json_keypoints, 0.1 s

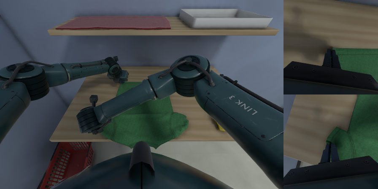R 381 200 797, 45 23 -86, 43 -90 -2, 6. L 690 126 807, 52 -10 -85, -19 -98 1, 4. Base. Head 0 45. Camera 110 0 1258, 71 0 -71, 0 -100 0
{"right": {"points": [327.3, 171.5, 900.8, 376.0, 211.1, 797.7, 387.0, 188.1, 797.2]}, "left": {"points": [627.6, 138.3, 909.0, 687.8, 114.3, 807.4, 692.2, 137.5, 807.2]}, "base": [0.0, 0.0, 0.000], "head": [0.000, 0.786]}

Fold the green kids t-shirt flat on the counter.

{"right": {"points": [327.0, 169.7, 897.7, 377.1, 206.6, 794.6, 385.7, 188.6, 794.3]}, "left": {"points": [627.6, 138.6, 909.0, 688.2, 116.3, 807.4, 691.9, 136.0, 807.2]}, "base": [-0.1, 0.0, 0.000]}
